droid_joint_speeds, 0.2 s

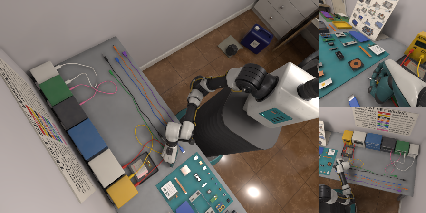R joints -8 22 118 42 -67 9, 396 -209 -2, -6 42 -91, 99 15 0, 0, tips 18 40 105, 19 56 107, 7 44 67, -10 41 60, -21 41 55. Torso joints 334. Base. Camera 591 -435 1118, -35 0 -94, -51 84 18

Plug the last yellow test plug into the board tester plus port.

[-0.01, -0.12, 0.03, -0.17, -0.01, 0.08, 1.00, -0.004, -0.035, 0.014, -0.007, 0.035, 0.009, 0.000, -0.002, 0.018, -0.002, 0.000, 0.008, 0.000, 0.000, 0.005, 0.000, 0.000, 0.000, 0.00]
